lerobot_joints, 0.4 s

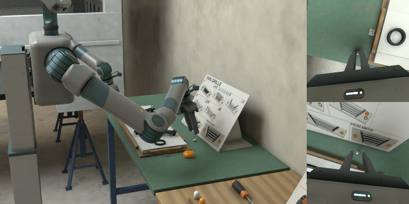R joints 51 26 -52 98 -138 96 41, 686 -139 53, 32 5 -95, 18 -98 0, 37. L joints 66 81 -99 131 -132 65 82, 423 446 4, 24 9 -97, 35 -94 0, 15. Torso joints 816. Base. Camera -61 -1851 816, 29 90 -32, 95 -30 -1
{"right_j1.pos": 50.6, "right_j2.pos": 25.6, "right_j3.pos": -51.9, "right_j4.pos": 98.1, "right_j5.pos": -137.6, "right_j6.pos": 95.8, "right_j7.pos": 41.1, "right_grip.pos": 29, "left_j1.pos": 65.6, "left_j2.pos": 81.0, "left_j3.pos": -99.2, "left_j4.pos": 130.9, "left_j5.pos": -132.4, "left_j6.pos": 65.2, "left_j7.pos": 82.1, "left_grip.pos": 11, "t1.pos": 816.4, "forward.pos": 0.0, "left.pos": 0.0, "turn_left.pos": 0.0}

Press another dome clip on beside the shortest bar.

{"right_j1.pos": 50.6, "right_j2.pos": 25.6, "right_j3.pos": -51.9, "right_j4.pos": 98.2, "right_j5.pos": -137.6, "right_j6.pos": 95.8, "right_j7.pos": 41.1, "right_grip.pos": 29, "left_j1.pos": 68.9, "left_j2.pos": 82.8, "left_j3.pos": -96.3, "left_j4.pos": 134.4, "left_j5.pos": -127.1, "left_j6.pos": 69.1, "left_j7.pos": 78.1, "left_grip.pos": 5, "t1.pos": 816.4, "forward.pos": -0.1, "left.pos": 0.0, "turn_left.pos": 0.0}
